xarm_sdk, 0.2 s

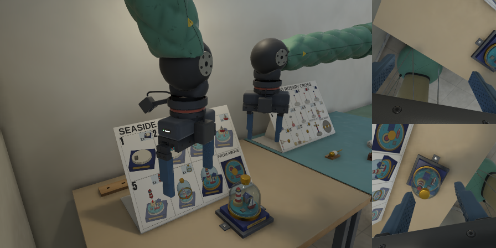R 483 -336 240, 0 0 -100, -95 -32 0, 59. L 511 -48 249, 0 0 -100, 0 -100 0, 110. Camera 254 270 490, 60 -73 -32, -78 -63 -4
right.set_servo_cartesian([482.7, -335.7, 240.4, -180.0, 0.0, -71.5])
right.set_gripper_position(460)
left.set_servo_cartesian([511.5, -48.3, 248.7, -179.9, 0.2, 0.0])
left.set_gripper_position(850)

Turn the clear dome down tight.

finish()
